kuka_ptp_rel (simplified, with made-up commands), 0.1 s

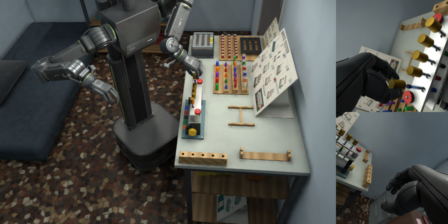R joints 140 105 -118 123 94 -56 -3, 440 -367 291, 31 14 -94, 85 40 34, 21, tips 13 22 105, 20 56 105, 6 57 105, -8 34 55, -18 32 50. L joints 133 -1 -130 96 97 -78 98, 514 38 245, -8 32 -94, -93 -36 -5, 14, tips 13 -25 104, 20 -51 106, 5 -50 106, -9 -36 48, -18 -35 43. Torso joints 699. Base. Camera 1363 -713 1190, -57 39 -72, 62 78 -7

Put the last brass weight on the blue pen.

R: GRIP(21.5)
L: PTP_REL {A1 -0.32, A2 -0.09, A3 -0.21, A4 0.30, A5 -0.49, A6 0.35, A7 0.76}
L: GRIP(0.6)
